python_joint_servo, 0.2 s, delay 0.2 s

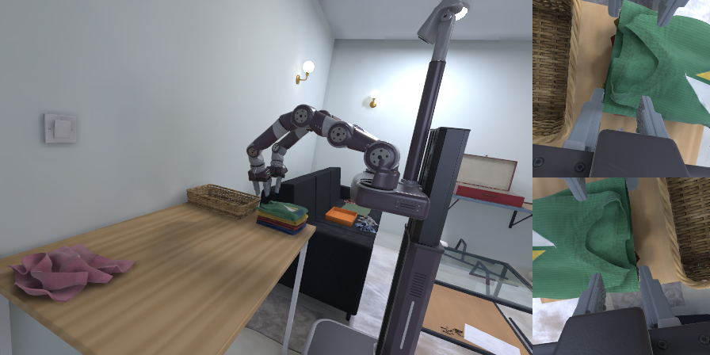R joints -5 66 -8 81 -151 -49 79, 558 -57 143, -12 35 -93, 99 -5 -15, 40. L joints -8 69 -10 74 -155 -55 80, 566 52 147, -16 -34 -93, -99 6 15, 40. Torso joints 776. Base. Camera 103 1163 463, 37 -91 -19, -90 -40 14
right.servo_j([-0.088, 1.148, -0.134, 1.408, -2.637, -0.860, 1.375])
right.gripper.move(0.040)
left.servo_j([-0.138, 1.212, -0.176, 1.296, -2.707, -0.955, 1.394])
left.gripper.move(0.040)
torso.move(0.776)
base.move(0.000, 0.000, 0.000)

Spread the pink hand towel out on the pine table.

right.servo_j([-0.093, 1.056, -0.126, 1.493, -2.621, -0.791, 1.347])
left.servo_j([-0.139, 1.120, -0.168, 1.386, -2.684, -0.889, 1.355])
